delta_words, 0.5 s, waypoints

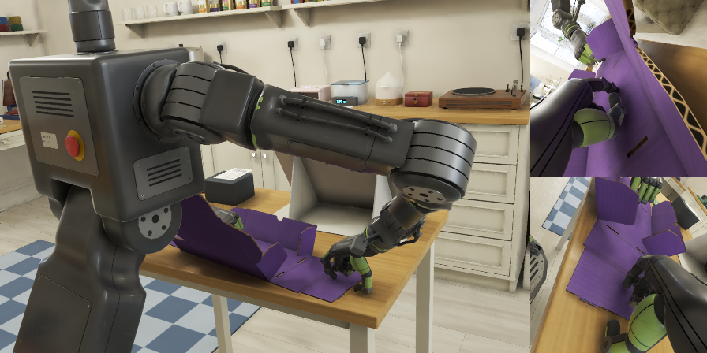R 125 535 935, -7 99 10, -68 -12 73, 29, tips 16 17 107, 16 78 108, 6 43 74, -10 40 66, -22 39 59. L -115 541 1135, 44 90 -2, -63 32 71, 0, tips 33 -78 95, 28 -110 121, 5 -40 64, -10 -38 59, -22 -37 54. Base. Camera 1335, -2 29 96, 100 8 0

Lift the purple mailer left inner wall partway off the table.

R left 12 up 1 away 11 tipaway 0 open 3t499498501i500500500m500500500r500500500l500500500 L left 2 down 7 away 2 tipaway 1 tipleft 1t500500500i502513504m500500500r500500500l500500501 B500500500
